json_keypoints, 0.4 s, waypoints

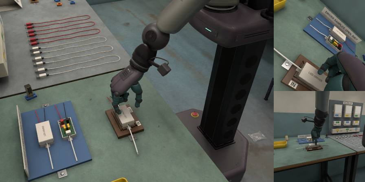R 508 208 56, -10 0 -100, 100 2 -10, 29, tips 15 16 125, 15 77 126, 6 44 74, -10 40 66, -22 39 60. Base. Camera 720 787 615, -30 -72 -63, -92 38 0
{"arm": {"points": [519.8, 208.4, 175.4, 483.9, 207.6, 58.3, 532.5, 208.4, 53.6], "thumb": [14.9, 16.5, 124.8], "index": [15.2, 77.0, 125.8], "middle": [6.1, 43.7, 74.1], "ring": [-9.5, 39.9, 66.3], "little": [-21.5, 39.2, 59.7]}, "base": [0.0, 0.0, 0.000]}

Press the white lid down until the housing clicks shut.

{"arm": {"points": [508.8, 207.6, 167.4, 471.7, 206.6, 50.6, 520.5, 207.4, 45.5], "thumb": [14.7, 16.7, 124.8], "index": [15.1, 77.5, 125.8], "middle": [6.1, 43.5, 73.7], "ring": [-9.5, 40.0, 66.5], "little": [-21.2, 39.2, 59.1]}, "base": [-0.1, 0.0, 0.000]}
